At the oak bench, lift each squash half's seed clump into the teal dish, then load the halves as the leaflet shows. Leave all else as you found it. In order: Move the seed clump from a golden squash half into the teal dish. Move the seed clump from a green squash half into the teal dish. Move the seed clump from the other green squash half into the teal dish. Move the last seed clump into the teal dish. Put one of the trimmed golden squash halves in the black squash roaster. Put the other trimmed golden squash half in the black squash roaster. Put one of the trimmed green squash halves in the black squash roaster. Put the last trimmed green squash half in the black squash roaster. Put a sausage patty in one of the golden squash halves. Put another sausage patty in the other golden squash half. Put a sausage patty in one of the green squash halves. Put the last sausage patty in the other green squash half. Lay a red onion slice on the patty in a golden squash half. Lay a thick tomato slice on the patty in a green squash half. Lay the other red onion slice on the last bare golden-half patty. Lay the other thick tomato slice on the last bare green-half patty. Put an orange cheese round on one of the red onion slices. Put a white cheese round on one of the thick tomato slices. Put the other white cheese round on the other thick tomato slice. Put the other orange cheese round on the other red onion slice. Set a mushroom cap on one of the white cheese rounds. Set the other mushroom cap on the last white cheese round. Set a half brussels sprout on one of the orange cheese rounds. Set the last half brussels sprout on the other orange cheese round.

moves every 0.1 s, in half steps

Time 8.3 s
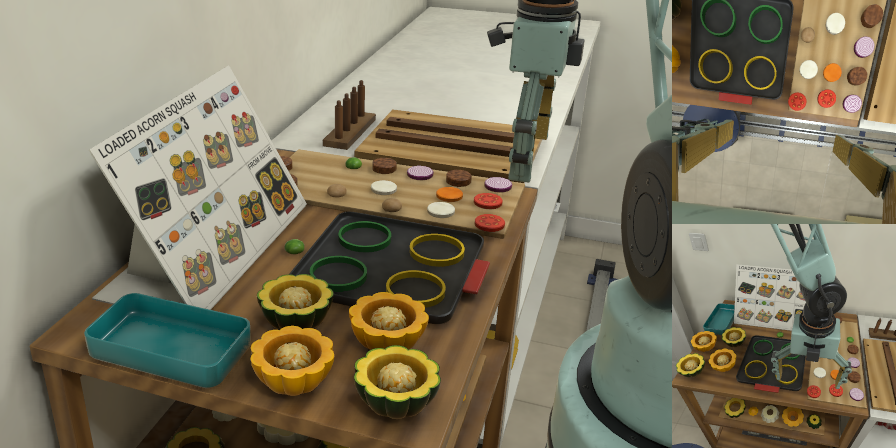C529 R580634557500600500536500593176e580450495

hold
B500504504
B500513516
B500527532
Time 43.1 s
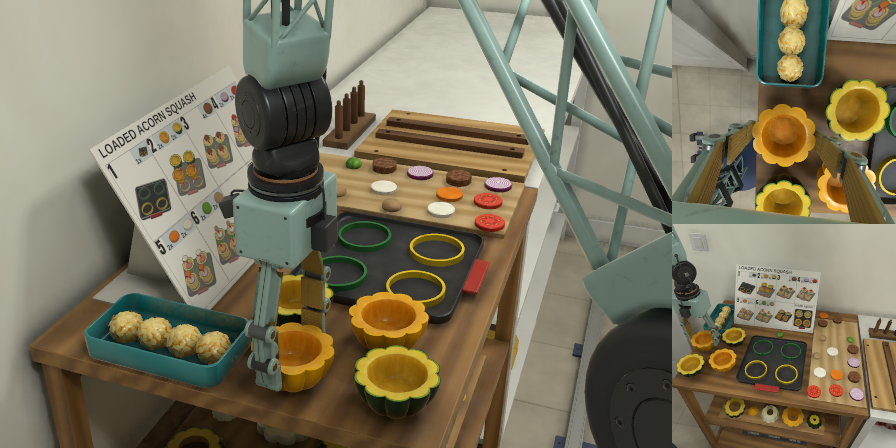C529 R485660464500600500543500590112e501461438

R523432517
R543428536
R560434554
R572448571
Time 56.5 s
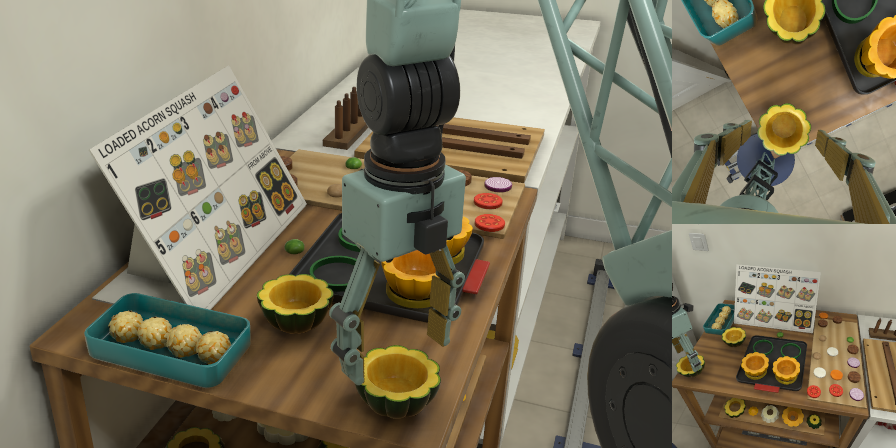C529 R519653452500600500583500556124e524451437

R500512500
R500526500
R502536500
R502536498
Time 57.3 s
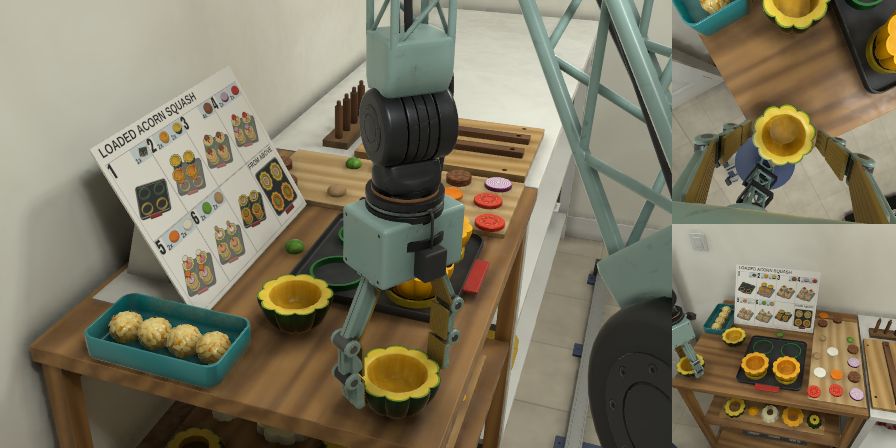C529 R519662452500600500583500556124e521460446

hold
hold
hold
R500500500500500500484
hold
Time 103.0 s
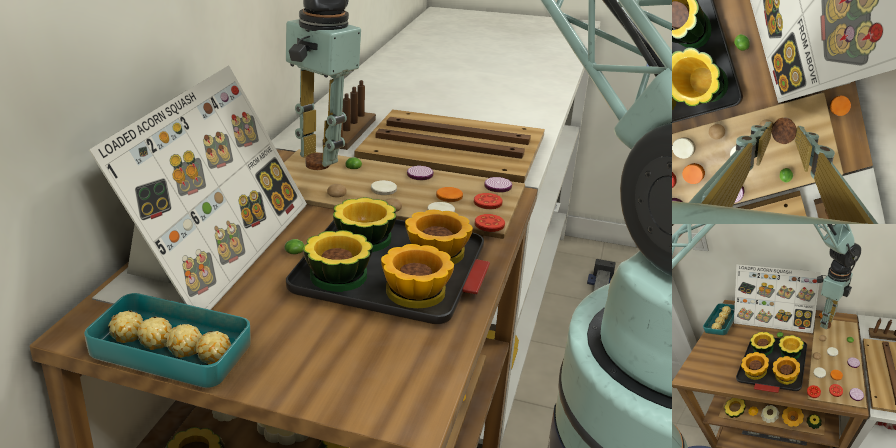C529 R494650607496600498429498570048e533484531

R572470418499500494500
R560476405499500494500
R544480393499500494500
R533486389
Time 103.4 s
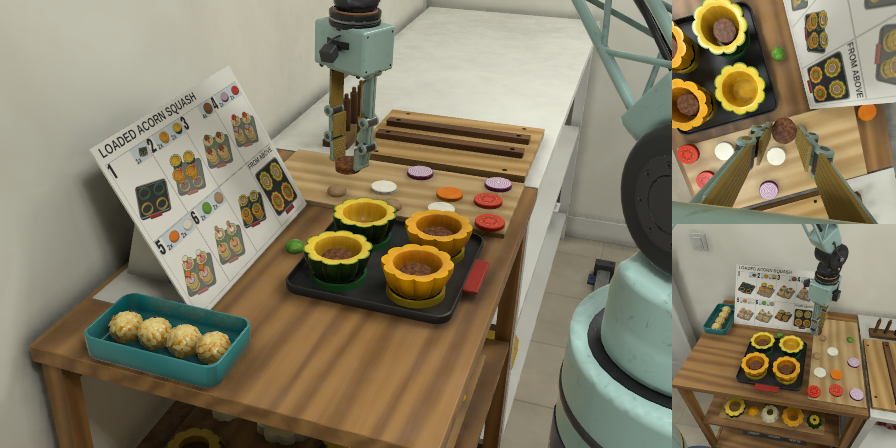C529 R507645589497600500429498570048e539469521

R523492386497500495500
R517502387497500495500
R512518400497500495500
R508534420
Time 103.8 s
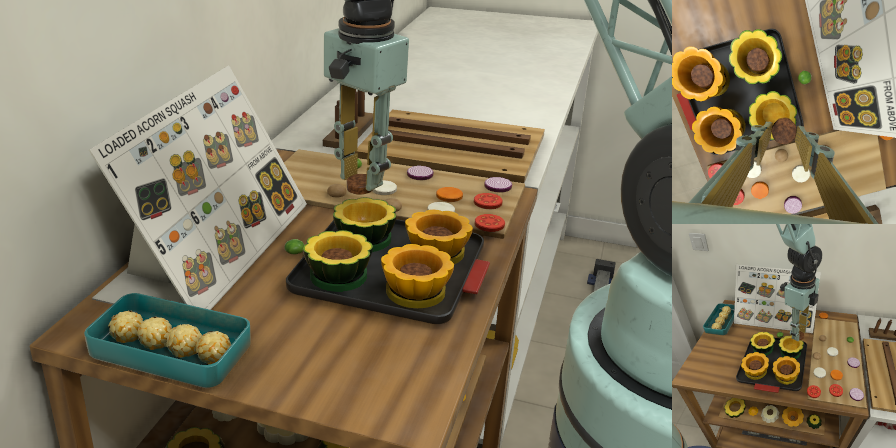C529 R511645566499600502429498570048e538459511

R504544454
R500544480
R499534496
R498522500
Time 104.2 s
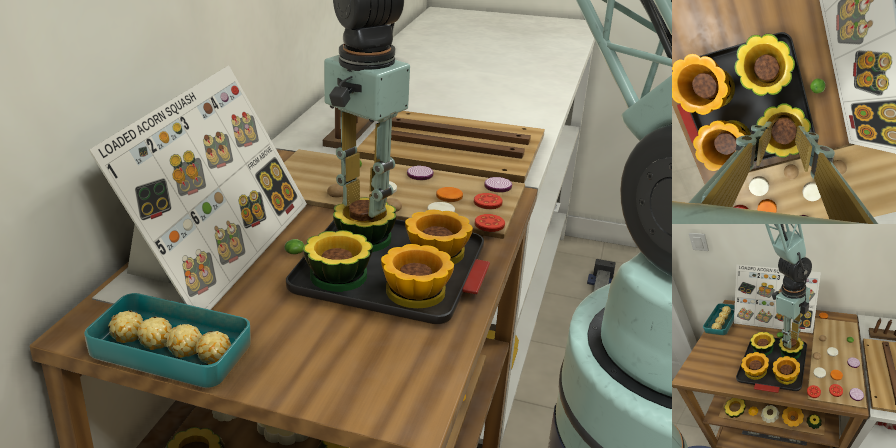C529 R511654560500600500429500570048e535463513

hold
hold
hold
hold
R500500500500500500517
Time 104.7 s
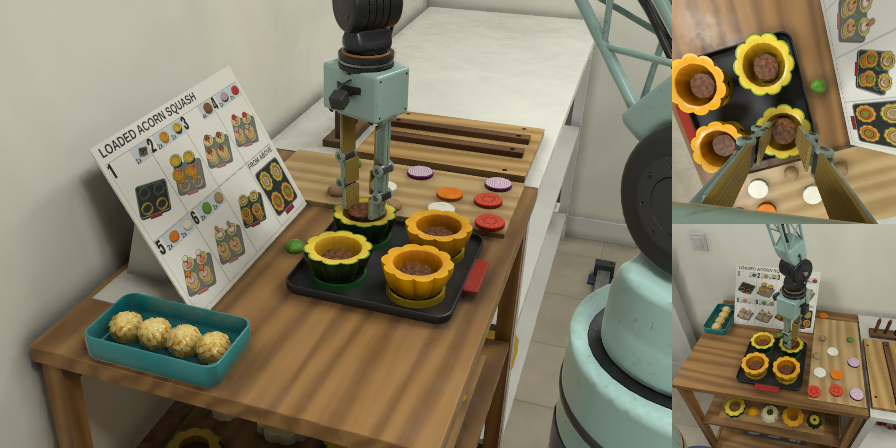C529 R511655560500600500429500570048e535464514

hold
hold
hold
hold
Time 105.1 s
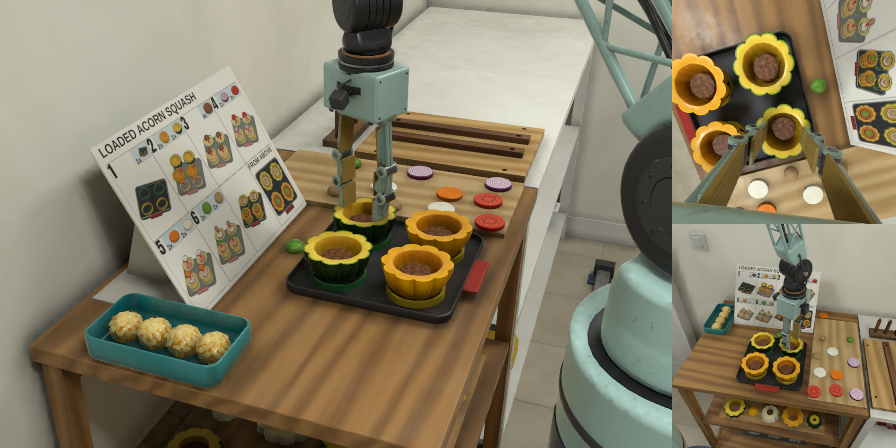C529 R511655560500600500429500570065e535464514

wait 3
R503488507
R509474516
R521470542
R532478567
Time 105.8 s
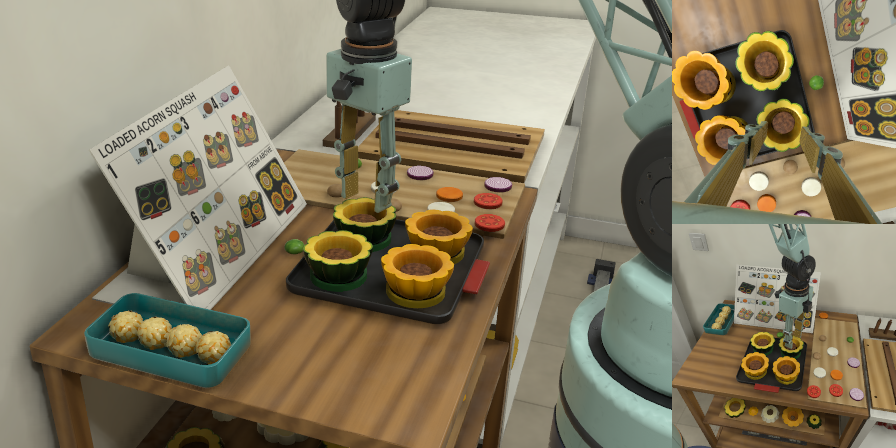C529 R513650564500600500429500570065e538462513

R542488589500500500500
R548494599
R551498604
R551504604
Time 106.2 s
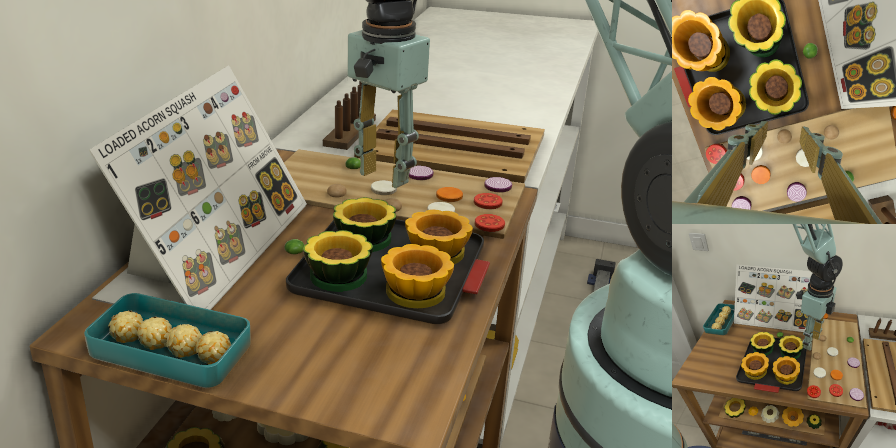C529 R523649583499600499429500570065e546467522

R551506604
R551510604
R550514605
R549516601
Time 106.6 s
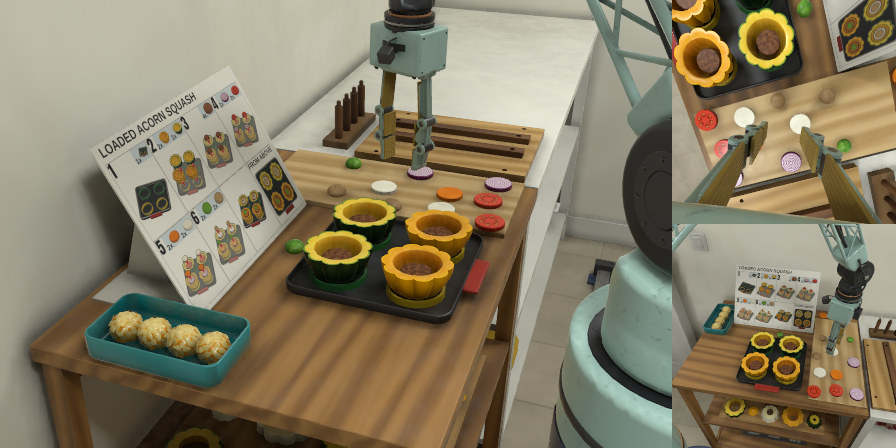C529 R533650604499600498429501570065e554476532

R546522596
R540528585
R531534564
R519536541
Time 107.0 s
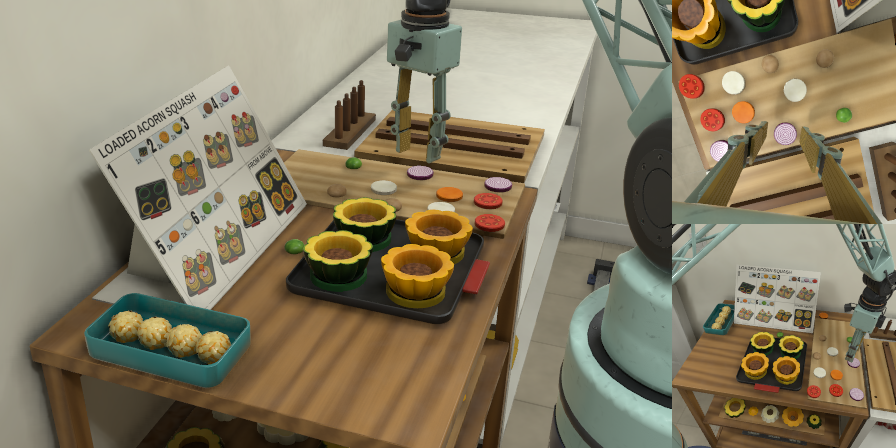C529 R541655622499600498429501570065e559487542

R510530521
R503522507
hold
hold
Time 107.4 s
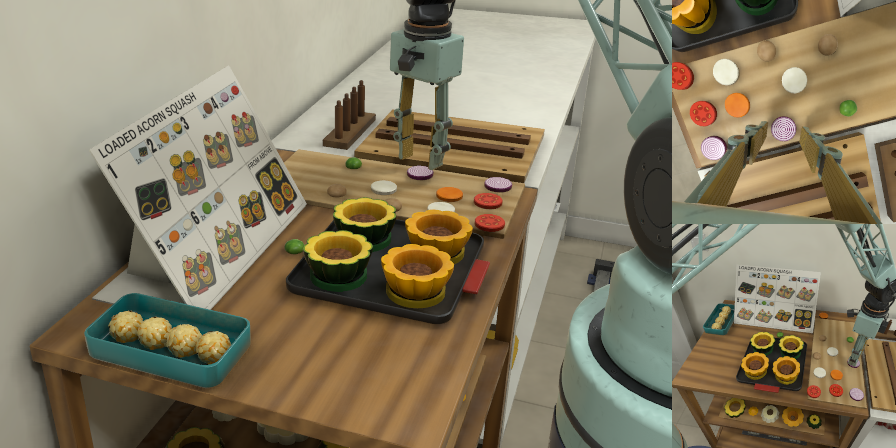C529 R542660624500600499429500570065e560491544

R500500500
hold
R500502502
R500514500
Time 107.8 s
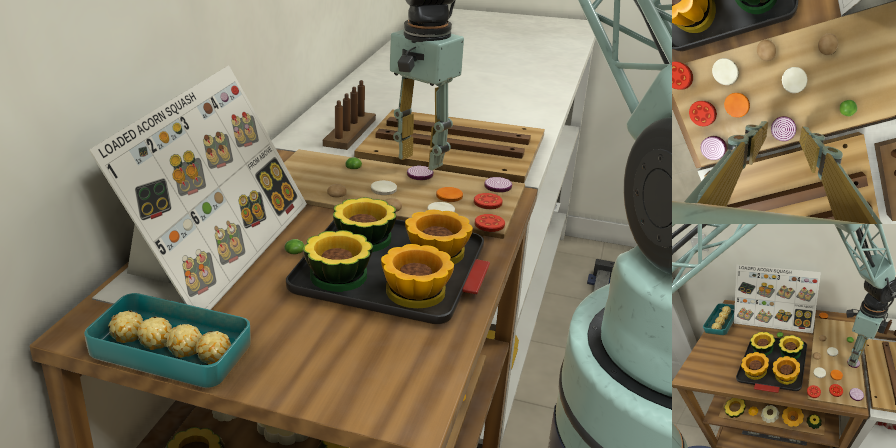C529 R543660625500600500429500570065e560490544

R500526498
R500530498
R500522500
R500514500
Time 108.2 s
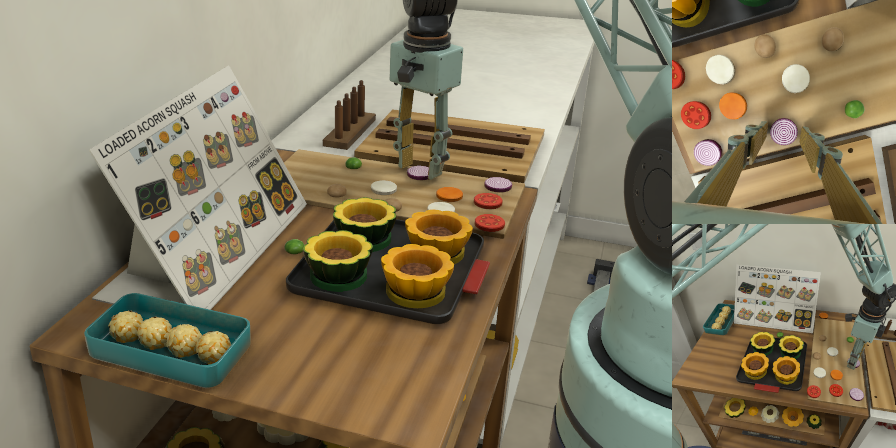C529 R543665624500600500429500570065e559494546

R500510500
hold
hold
R500500500500500500484
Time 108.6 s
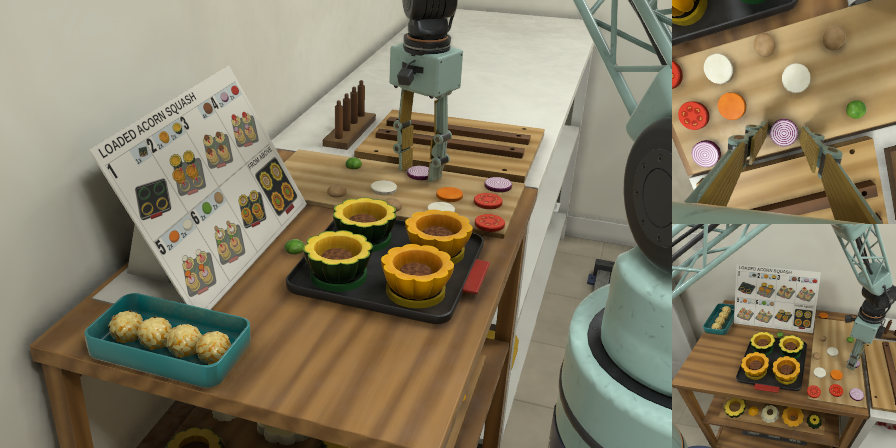C529 R543666624500600500429500570065e559494547

hold
hold
hold
hold
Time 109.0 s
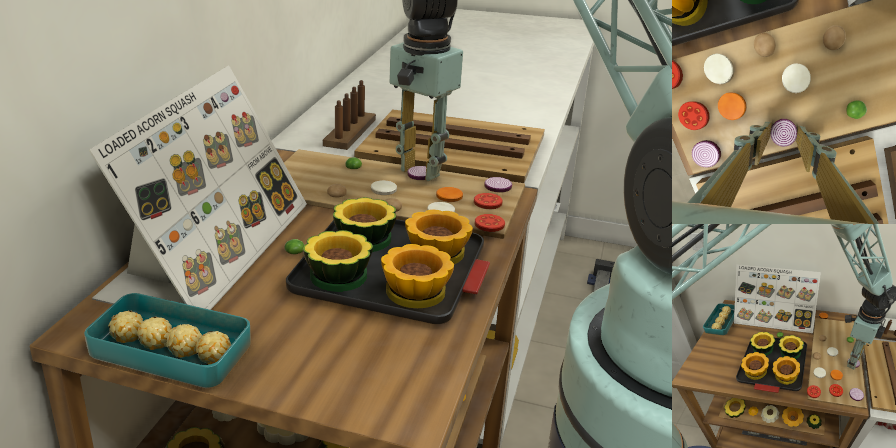C529 R543666624500600500429500570052e559494547

hold
R500488498
R500474490
R497464469
R494464445
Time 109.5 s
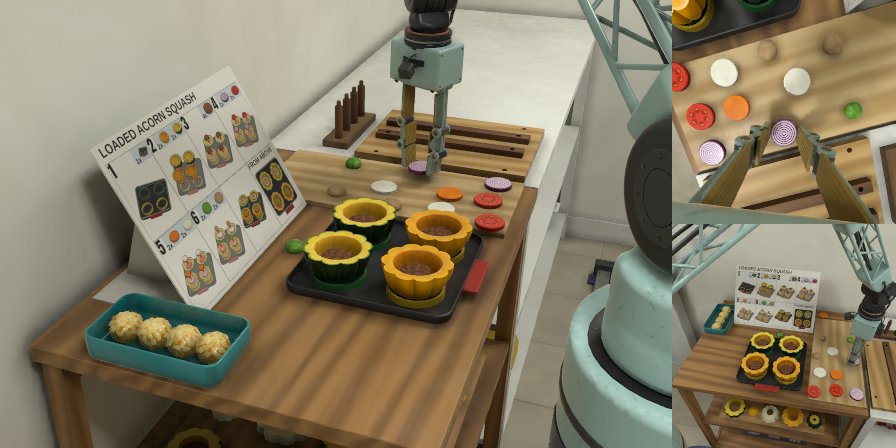C529 R543662622500600500429500570052e559490544

R491466422
R489468403
R487474395
R487478393
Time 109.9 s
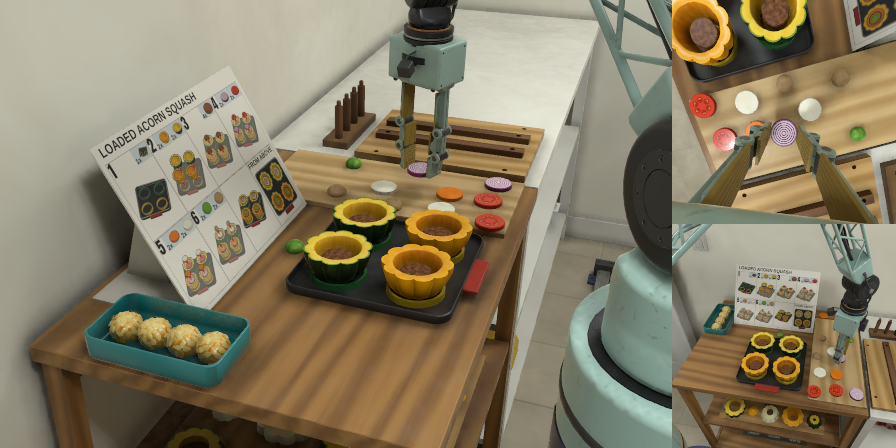C529 R540656604499600502429498570052e557476534

R489482393
R487484393
R488486391
R488486391
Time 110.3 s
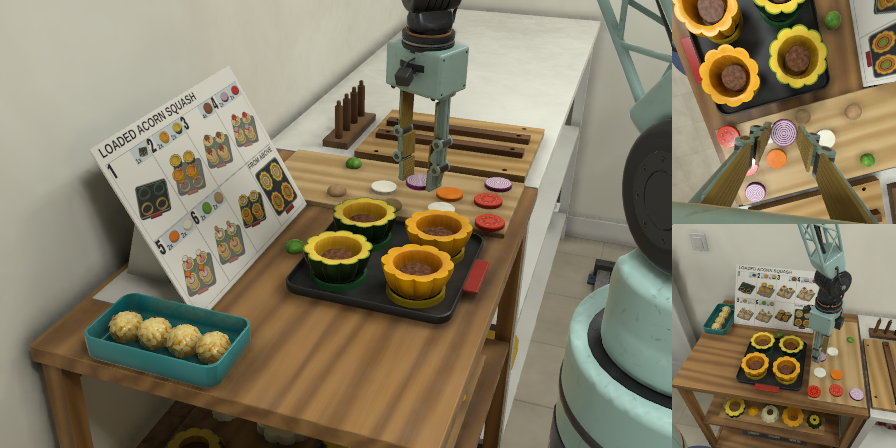C529 R538652582500600502429498570052e555465523

R488486391
R488488391
R490490391
R487492393
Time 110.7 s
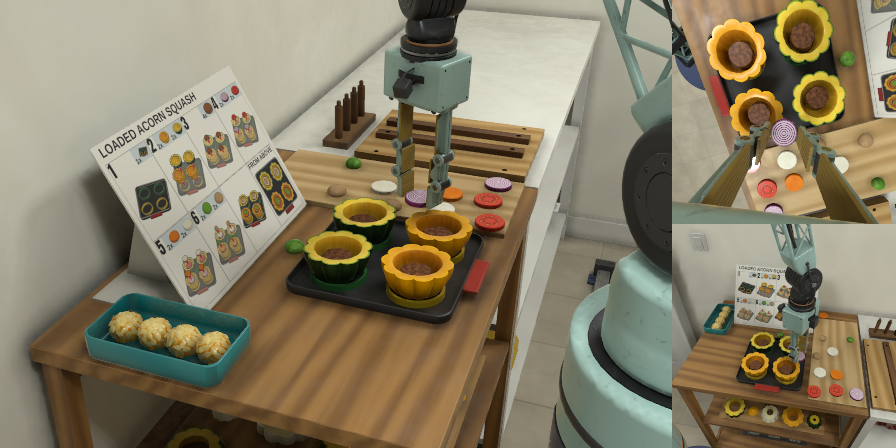C529 R536650559500600502429498570052e551457513

R488494391
R488494391
R490496391
R489500393
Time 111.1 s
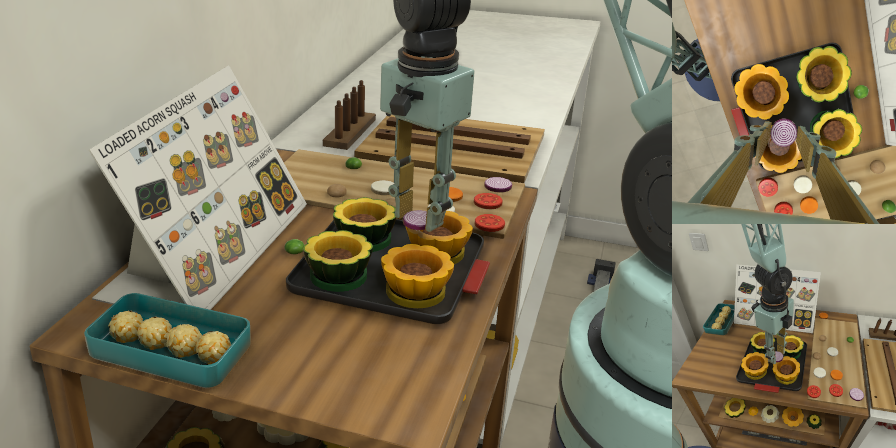C529 R533648537500600502429498570052e547451504

R489508403
R490516416
R495522441
R498526465
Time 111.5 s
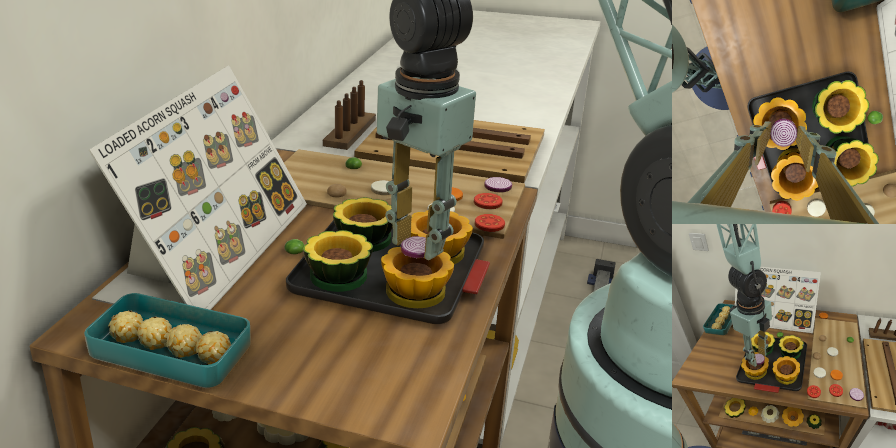C529 R531651520500600502429499570052e541450500

R499524485
R499518496
R500508502
hold
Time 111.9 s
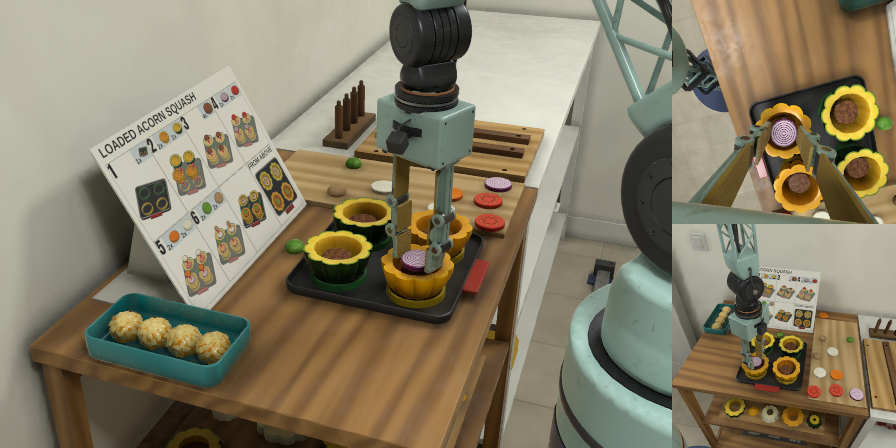C529 R531655518500600500429500570052e539453503

R500500500
hold
R500500500500500500513
hold
